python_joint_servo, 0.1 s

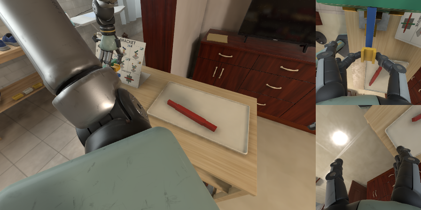R joints 132 -3 -127 69 -71 52 66, 590 -12 294, 0 0 -100, 0 100 0, 126, tips 0 -75 145, 23 74 147, 0 74 147, -23 74 147. L joints 25 142 -59 99 -68 44 -75, 134 684 253, -8 -7 -99, 79 61 -11, 28, tips 0 24 144, 23 -79 145, 0 -22 146, -23 -80 145. Torso joints 673. Base. Head 65 48. Camera 87 74 598, 28 60 -75, 91 -42 0
right.servo_j([2.302, -0.047, -2.214, 1.196, -1.246, 0.916, 1.149])
right.gripper.move(0.126)
right.move_thumb(0.000, -0.075, 0.145)
right.move_index(0.023, 0.074, 0.147)
right.move_middle(0.000, 0.074, 0.147)
right.move_ring(-0.023, 0.074, 0.147)
left.servo_j([0.440, 2.476, -1.030, 1.731, -1.189, 0.764, -1.303])
left.gripper.move(0.028)
left.move_thumb(0.000, 0.024, 0.144)
left.move_index(0.023, -0.079, 0.145)
left.move_middle(0.000, -0.022, 0.146)
left.move_ring(-0.023, -0.080, 0.145)
torso.move(0.673)
base.move(0.000, 0.000, 0.000)
head.move(1.132, 0.838)

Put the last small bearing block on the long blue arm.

left.servo_j([0.447, 2.474, -1.037, 1.737, -1.186, 0.757, -1.301])
left.gripper.move(0.013)
left.move_thumb(0.000, 0.004, 0.137)
left.move_middle(0.000, 0.005, 0.135)
